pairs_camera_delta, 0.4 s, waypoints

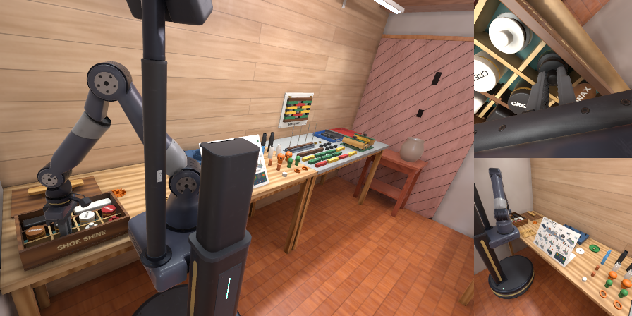R -578 251 816, -13 91 39, 21 41 -89, 15. Base. Camera 688, 12 -91 -39

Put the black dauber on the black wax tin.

position x=+0 y=+0 z=+0 rotation rx=+0.0 ry=+0.1 rz=-0.3 grip=+15 | base forward=+0 left=+0 turn_left=+0.0
